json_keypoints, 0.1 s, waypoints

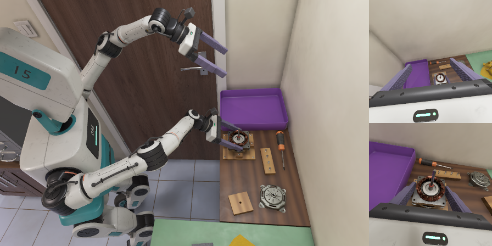R 726 -50 68, 75 -28 -60, -35 -94 0, 97. L 686 23 468, 71 -29 -64, -38 -92 0, 128. Base. Camera 451 -648 970, 5 66 -75, 96 -24 -15
{"right": {"points": [636.1, -16.6, 140.5, 746.3, 4.8, 68.5, 705.9, -104.6, 68.4]}, "left": {"points": [601.6, 58.3, 545.1, 658.2, -45.1, 467.7, 714.6, 91.7, 467.7]}, "base": [0.0, 0.0, 0.000]}

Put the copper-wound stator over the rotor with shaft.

{"right": {"points": [637.2, -18.3, 148.6, 744.2, 0.3, 74.8, 708.0, -100.0, 74.1]}, "left": {"points": [603.4, 58.5, 544.8, 659.9, -44.8, 467.2, 716.5, 92.0, 467.5]}, "base": [0.0, 0.0, -0.001]}
